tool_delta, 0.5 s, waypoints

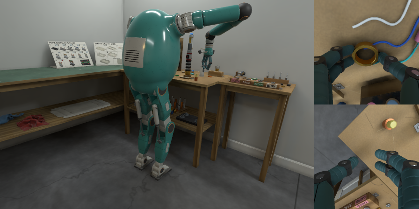R 392 176 1454, 0 100 -1, -23 1 97, 28, tips 0 -23 145, 12 22 147, -12 22 147. L 156 275 1976, 12 99 7, -42 -1 91, 38, tips 0 27 145, 12 -28 146, -12 -29 147. Base. Camera 1074, 1 32 95, 100 -3 0

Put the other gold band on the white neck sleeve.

R500500500500500500501t500499499i500500500m500500500 L493474435500500501485t500493498i500504499m500508498 B500500500
